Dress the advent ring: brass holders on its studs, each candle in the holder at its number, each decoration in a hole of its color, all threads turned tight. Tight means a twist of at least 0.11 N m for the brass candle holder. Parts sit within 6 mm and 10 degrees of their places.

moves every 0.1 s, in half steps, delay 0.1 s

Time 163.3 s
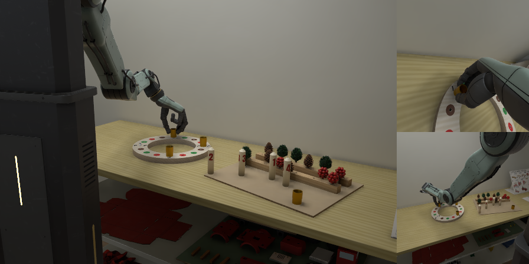C515 R473613671500600501599500516021t519536649i532574650m508575650r487552567e433547577

Rt499500500i500501500m500501500
R498500500498492502500t500499500
R498500500500478502500
R500500498500466500500t500499500i500500499m500501500
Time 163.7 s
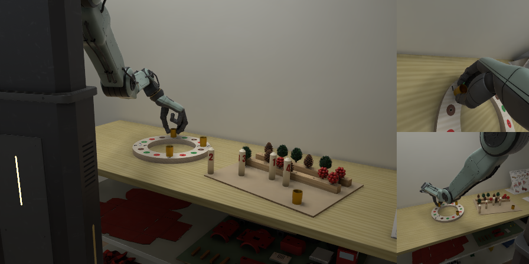C515 R473613671500600500598500521024t519534649i532576650m508577650r487552567e434549575

R500500498500458500500t500497500i500502500m500502500
R500500500500448500500t500495500i500507500m500506500r500499503
R500500500500438500500t500496500i499507500r500498506
R500500498502436500500i499504500m500503500r500499506
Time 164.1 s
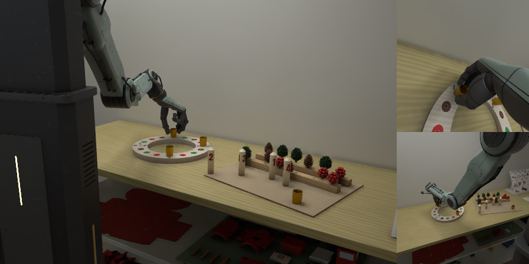C515 R473613671500600499582500557034t519530649i531582650m508582650r487551571e436557566

R502500498502438500500t501500500i499500500r500499506
R502502498500438502500m500499500r500499506
R502502498500440502500r500498505
R502500498502440502500
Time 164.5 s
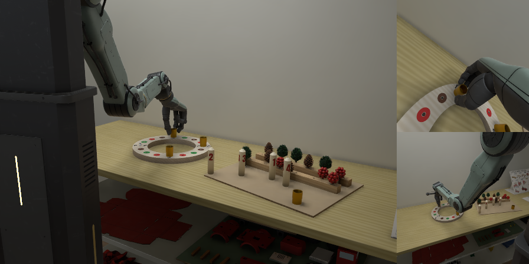C515 R473613671500600499547500588034t520530649i531583650m508582650r487549578e440560560

R502500498502440500500
R502500500502442500500
R502500500500442502500
R502500500500440502500
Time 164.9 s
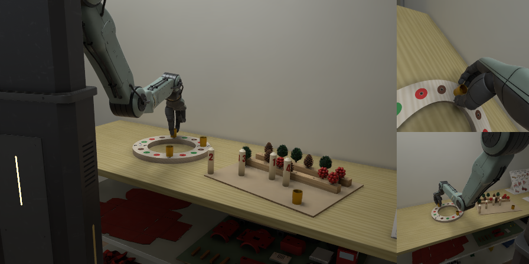C515 R473613671501600500498500600034t520530649i531582650m508582650r487548579e446559560

R502500500500438502500t500501500i500499500m500499500
R500500498500440502500t500502500i500498500
R502500498500444502500t500506499i500496499m500497499r500500499
R502500500500456502500t500502500i500498500m500498500r500500501
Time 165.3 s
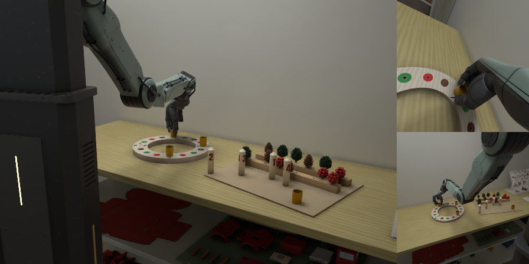C515 R473613671500600501460500592030t520532649i531580650m508581650r487548579e454551567

R500498500500472502500t500504500i500495500m500495500
R498500500498484502500t500503500r500500501
R500500500t500504500i500495500m500495500
R500498500500500500500t500502499i500498499m500499499
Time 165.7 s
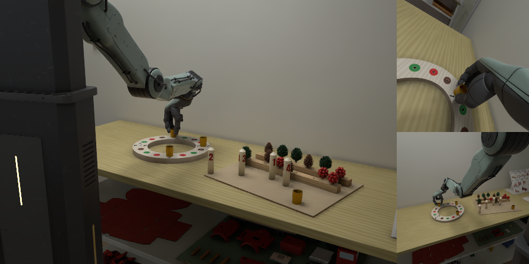C515 R473613671500600500447500585024t520534649i531577650m508577650r487548580e457546571

Rt500509498i499496499m500497499r500500497
R500500498t501514496i499494498m500495497r500500496
Rt501515496i499493498m500494498
R500500500500504500500t501515496i499492498m499493498r500500496
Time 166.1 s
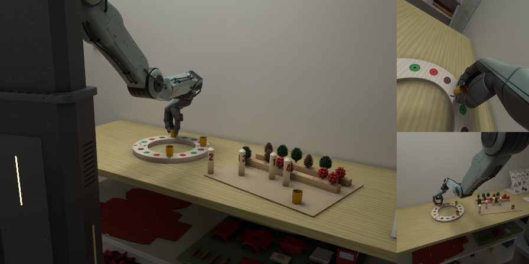C515 R473613671500600500447500585021t520536648i531576650m508576650r487548576e457547571

R500500500500512500500
R500498500500528500500m500493497r500500497
R500500500500544500500m500493497r500501497
R500500500500554500500
